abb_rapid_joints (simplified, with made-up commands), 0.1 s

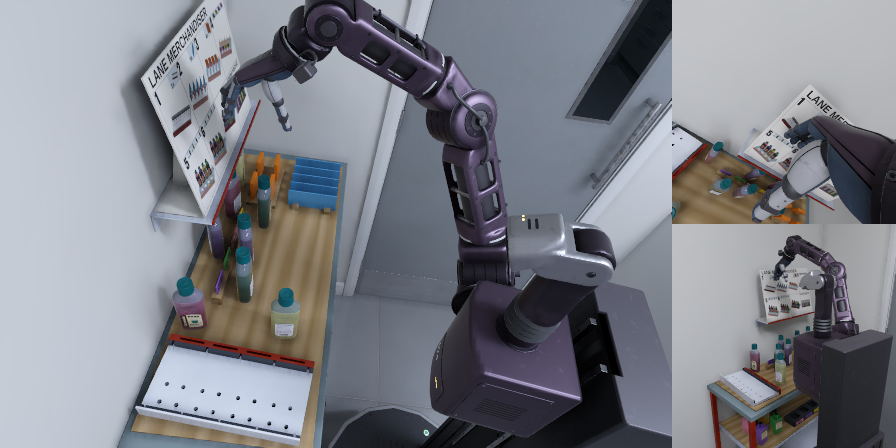R joints 157 16 -141 51 138 -81 18, 525 -157 566, 0 0 -100, 100 0 0, 81, tips 13 -10 103, 18 89 104, 3 89 105, -11 90 102, -24 88 86. Torso joints 690. Base. Camera 315 382 954, 7 -68 -73, -97 -23 12
MoveAbsJ [156.5,16.5,-140.7,51.4,138.1,-80.6,17.6], v10, fine, tool0;
g_MoveTo 80.6;
Set_thumb [12.5,-10.3,103.3];
Set_index [17.7,89.0,104.3];
Set_middle [3.3,89.5,105.3];
Set_ring [-10.5,89.9,102.2];
Set_little [-23.7,87.8,85.8];
Set_torso [689.8];
Set_base [0.0,0.0,0.0];

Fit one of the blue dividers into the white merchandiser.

MoveAbsJ [156.4,16.7,-140.7,51.4,138.1,-80.6,17.5], v40, fine, tool0;
Set_base [2.2,10.9,-1.7];
